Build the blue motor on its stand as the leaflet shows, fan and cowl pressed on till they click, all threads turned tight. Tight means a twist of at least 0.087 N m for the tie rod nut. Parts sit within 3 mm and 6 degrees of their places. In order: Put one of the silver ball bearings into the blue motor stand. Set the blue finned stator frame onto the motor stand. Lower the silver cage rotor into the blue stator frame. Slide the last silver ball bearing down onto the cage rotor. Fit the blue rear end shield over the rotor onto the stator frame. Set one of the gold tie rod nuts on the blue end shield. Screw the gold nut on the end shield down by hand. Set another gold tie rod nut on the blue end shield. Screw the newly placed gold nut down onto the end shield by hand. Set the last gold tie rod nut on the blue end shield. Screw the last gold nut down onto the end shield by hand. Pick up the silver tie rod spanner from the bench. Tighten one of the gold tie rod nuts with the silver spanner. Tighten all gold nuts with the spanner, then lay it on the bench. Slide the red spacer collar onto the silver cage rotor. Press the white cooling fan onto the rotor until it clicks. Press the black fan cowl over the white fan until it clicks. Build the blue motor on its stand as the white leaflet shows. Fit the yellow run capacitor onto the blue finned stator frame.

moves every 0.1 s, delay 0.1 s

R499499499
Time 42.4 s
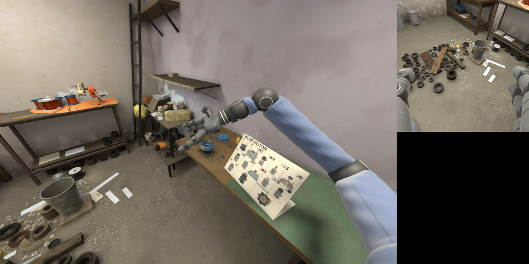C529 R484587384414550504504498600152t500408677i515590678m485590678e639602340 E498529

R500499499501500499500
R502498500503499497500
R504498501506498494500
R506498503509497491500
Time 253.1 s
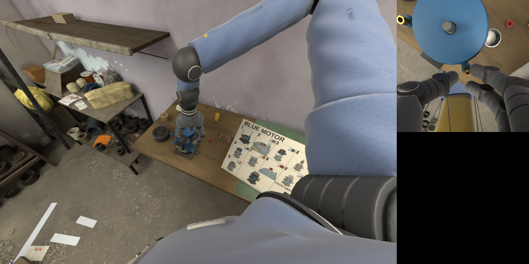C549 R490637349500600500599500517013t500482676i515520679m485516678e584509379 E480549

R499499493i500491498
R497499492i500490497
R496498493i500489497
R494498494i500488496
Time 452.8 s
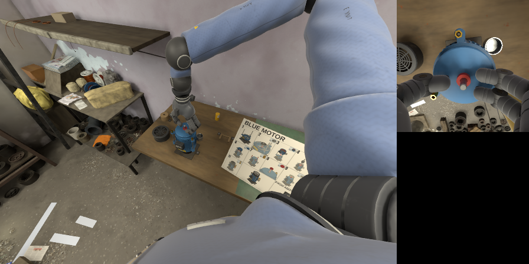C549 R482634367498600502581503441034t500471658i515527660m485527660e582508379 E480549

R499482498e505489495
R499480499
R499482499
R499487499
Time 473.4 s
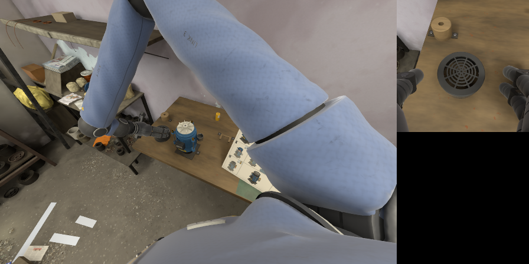C549 R436657385528573562591500459127t500424677i515574678m485574678e472508356 E480549

hold
hold
R501504503
R502510508
R503517512
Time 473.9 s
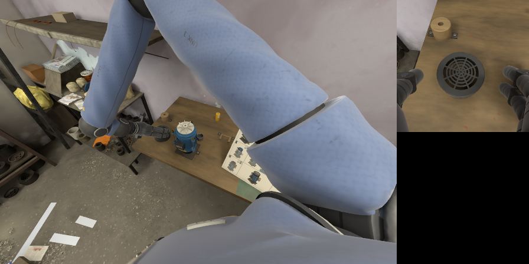C549 R437658386528573562591500459127t500424677i515574678m485574678e472510357 E480549

R504522513501501501500
R504524510
R503523505
R502518502500499500500
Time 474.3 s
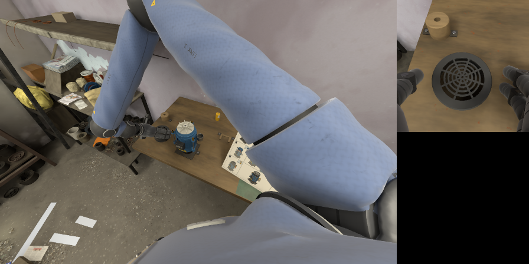C549 R438669391528573562591500458127t500424677i515574678m485574678e472519360 E480549

R501512500
R500505500
hold
hold
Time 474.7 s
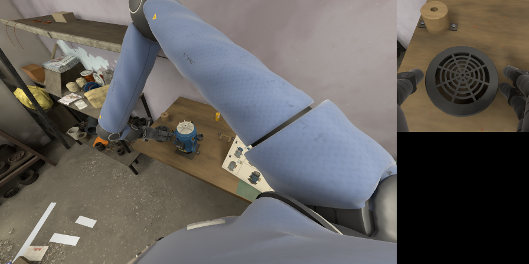C549 R439673392528573562591500459127t500424677i515574678m485574678e471522361 E480549

hold
Rt500506500i500495500m500496500
R499498499
Ri500495500m500496500
Ri500495500m500496500
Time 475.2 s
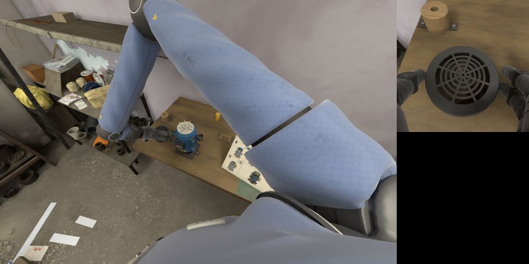C549 R439673392528573562591500459118t500430677i515570678m485570678e471522361 E480549

Rt500501500i500495500m500496500
Rt500502500i500495500m500496500
Rt500503500i500495500m500496500
Rt500503500i500495500m500496500
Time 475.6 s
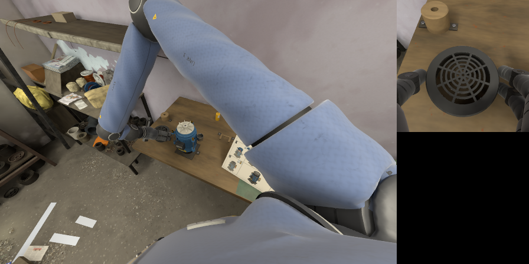C549 R439673392528573562591500459111t500432677i515564678m485566678e471522361 E480549

Rt500503500i500495500m500495500
Rt500504500i500495500m500495500
Rt500501500i500499500m500495500
Ri500499500m500499500
Rt500512500i500490500m500492500
Rt500525500i500481500m500483500
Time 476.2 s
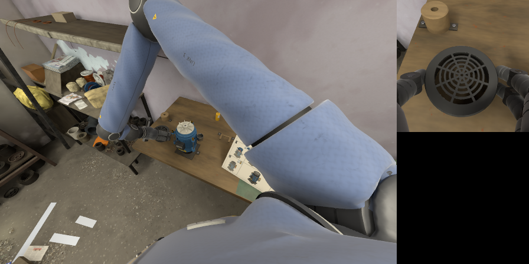C549 R439673392528573562591500459104t500434676i515560678m485561678e471522361 E480549

Rt500533498i500474499m500476499
Rm500476499
R500495498t500534497i500473498m500474498
R499487499i500473498e501491498
R499475499m500474498e504481496
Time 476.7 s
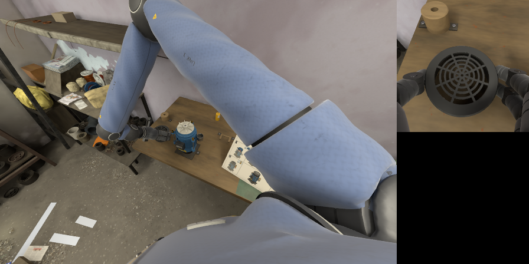C549 R439672392528573562591500459100t500437677i515559678m485559678e472520360 E480549

R499464498
R500456498
R500450499
R499448499e515463492
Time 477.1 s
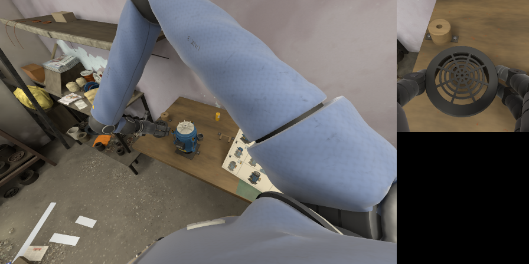C549 R438656392527573562591501459099t500437676i515559678m485559678e477505358 E480549

R499447499e515463490
R500447498e517464490
R502448497e519465490
R510451493
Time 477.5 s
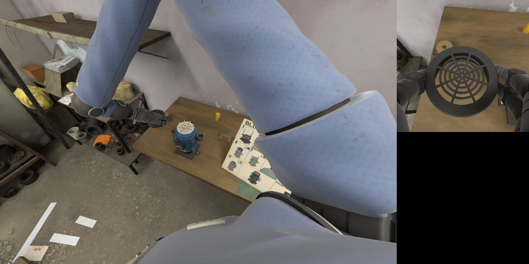C549 R438633391527573562591501459099t500437676i515559678m485559678e486487354 E480549

R520456486
R530467480e520464484
R537479476e508456467
R542486473e506459465
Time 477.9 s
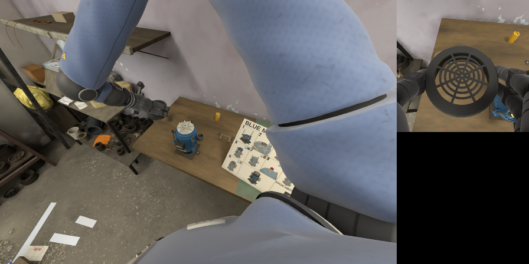C549 R448617385527573562591501459099t500437676i515559678m485559678e494469344 E480549

R543488471500501499500e514472480
R543491472e521482493
R544493474e522486498
R541496476e518489499
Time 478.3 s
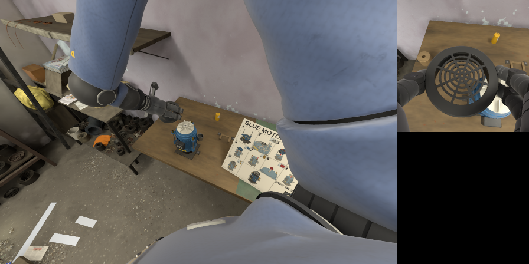C549 R468612374527573563591501459099t500437676i515559678m485559678e502458338 E480549

R535500478e511495501
R525506482e503502504
R512511490e496508507
R504510496
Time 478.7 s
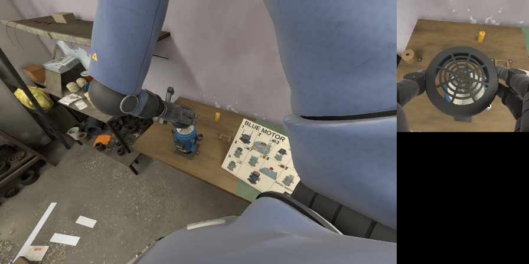C549 R481613366527573563591501459099t500437676i515559678m485559678e503458339 E480549

R500504498
R500500498
hold
hold
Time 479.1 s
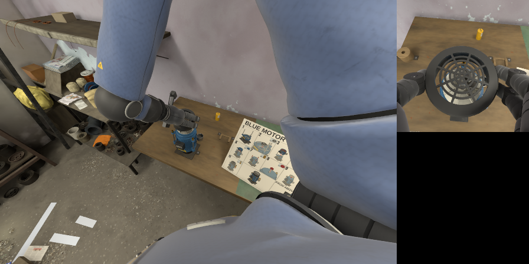C549 R482616365528573562591500459099t500437676i515559678m485559678e502459339 E480549

hold
hold
R498499498
hold
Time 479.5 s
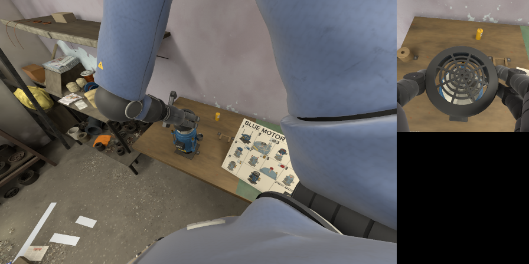C549 R482616365528573562591500458099t500437676i515559678m485559678e502459339 E480549

R498498498
hold
hold
R502505499
